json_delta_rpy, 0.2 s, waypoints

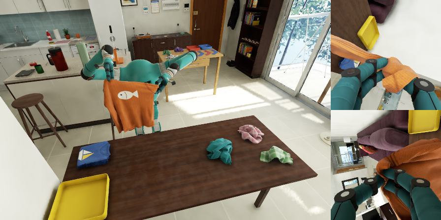R 656 -199 556, 88 -1 -48, -48 -1 -88, 0, tips 0 -10 146, 12 4 147, -12 4 146. L 632 59 434, 60 -72 -35, 35 -15 92, 0, tips 0 8 147, 12 -5 148, -12 -5 148. Base. Camera 1598 -46 959, -81 14 -58, 20 98 -5

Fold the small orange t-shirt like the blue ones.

{"right": {"position": {"x": -6.2, "y": 3.3, "z": 0.0}, "rotation": {"roll": 0.0, "pitch": -0.1, "yaw": -0.1}, "thumb": {"thumb_x": 0.0, "thumb_y": 12.3, "thumb_z": -5.7}, "index": {"index_x": 0.0, "index_y": -9.7, "index_z": -5.1}, "middle": {"middle_x": 0.0, "middle_y": -8.7, "middle_z": -4.0}}, "left": {"position": {"x": -6.0, "y": 3.7, "z": -1.4}, "rotation": {"roll": 0.9, "pitch": 2.3, "yaw": 3.0}, "thumb": {"thumb_x": 0.0, "thumb_y": -14.4, "thumb_z": -6.6}, "index": {"index_x": 0.0, "index_y": 10.7, "index_z": -4.6}, "middle": {"middle_x": 0.0, "middle_y": 10.9, "middle_z": -4.7}}, "base": {"forward": 0.2, "left": 0.2, "turn_left": 0.0}}
